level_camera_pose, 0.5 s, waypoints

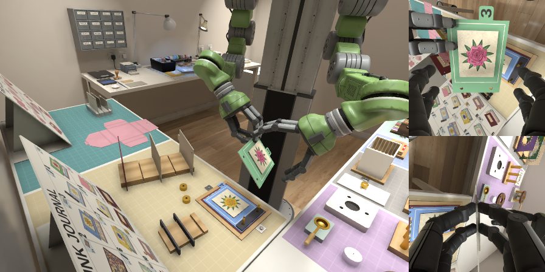R 164 327 580, 57 71 -42, 65 -70 -30, 0, tips 18 -6 146, 18 7 146, -18 7 146, -18 -6 146. L 195 317 485, -65 71 29, 58 70 -42, 121, tips 18 68 146, 18 -69 147, -18 -68 147, -18 69 147. Base. Camera 518, 2 49 87, 100 -5 0
R541582395557571458565430470000t500500500i500500500m500500500r500500500 L549579371435571529558570458121t500500500i500500500m500500500r500500500 B500500500

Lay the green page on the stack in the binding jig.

R540582394557571458565430470001t500512494i500482491m500482491r500516492 L547580370436571529558570458121 B588476503
